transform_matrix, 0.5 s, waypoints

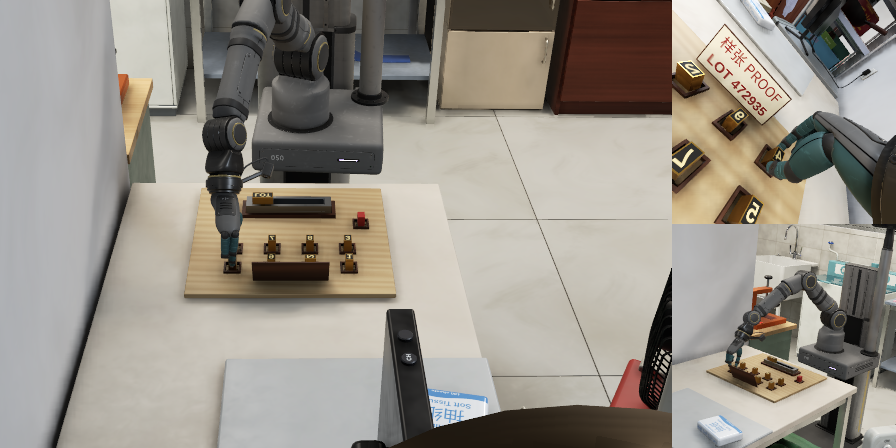R 613 -89 39, 0 0 -100, 100 6 0, 8, tips 13 23 105, 13 52 106, 5 37 62. Camera 1970 111 1000, -84 -1 -55, -3 100 3
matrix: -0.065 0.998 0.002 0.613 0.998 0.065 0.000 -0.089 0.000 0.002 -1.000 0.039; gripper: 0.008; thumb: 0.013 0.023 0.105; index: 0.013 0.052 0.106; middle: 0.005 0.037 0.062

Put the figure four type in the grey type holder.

matrix: -0.065 0.998 0.002 0.607 0.998 0.065 0.000 -0.087 0.000 0.002 -1.000 0.067; gripper: 0.000; thumb: 0.014 0.036 0.102; index: 0.015 0.041 0.102; middle: 0.005 0.037 0.056
